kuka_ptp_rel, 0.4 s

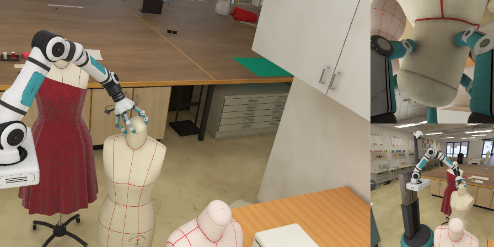R joints -31 28 101 -47 48 66, 637 194 1238, 46 -36 -81, 88 4 48, 98, tips 0 -52 146, 61 -19 146, 32 44 147, -38 53 146, -60 -20 146. Torso joints 905. Camera 45 -1356 2149, 43 78 -46, 90 -41 15

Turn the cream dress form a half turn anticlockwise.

PTP_REL {A1 3.18, A2 -5.02, A3 7.60, A4 -3.67, A5 -13.59, A6 -12.63}
GRIP(83.1)
SET_thumb({thumb_x 0.0, thumb_y 3.6, thumb_z -1.2})
SET_index({index_x -6.2, index_y 2.1, index_z -1.1})
SET_middle({middle_x -2.9, middle_y -4.0, middle_z -2.1})
SET_ring({ring_x 3.4, ring_y -5.8, ring_z -1.0})
SET_little({little_x 5.4, little_y 2.4, little_z -1.0})
